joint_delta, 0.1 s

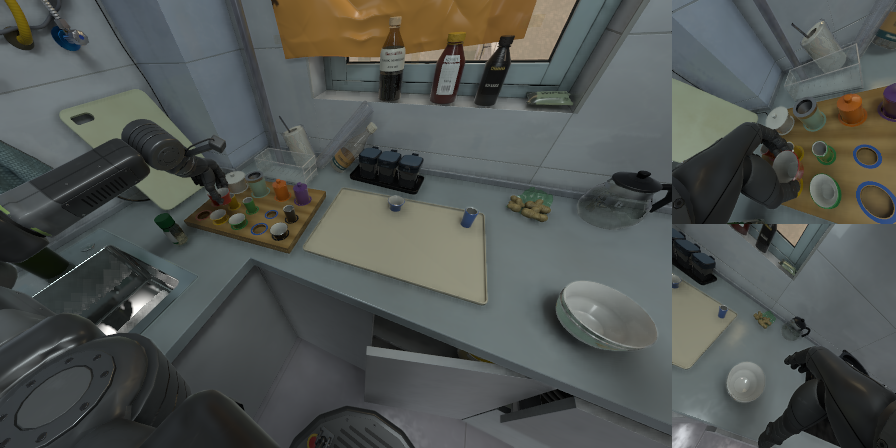R joints 114 63 -67 121 83 -98 56, 443 -255 1055, 0 0 -100, 100 0 0, 96, tips 15 -12 123, 21 106 124, 4 106 125, -13 107 122, -28 104 102. L joints 87 103 -71 105 68 -70 50, 395 611 919, 3 -1 -100, -73 -68 -1, 38, tips 16 -21 124, 24 -73 125, 6 -74 125, -10 -43 56, -22 -41 51. Torso joints 187. Base. Head 32 37. Camera 144 47 1272, 58 42 -70, 52 -85 -8

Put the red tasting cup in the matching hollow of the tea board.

R497501498501498502500500 L524514459428505528454485t501490498i499505499m500505499r500500500l501501501 T501 B500500500
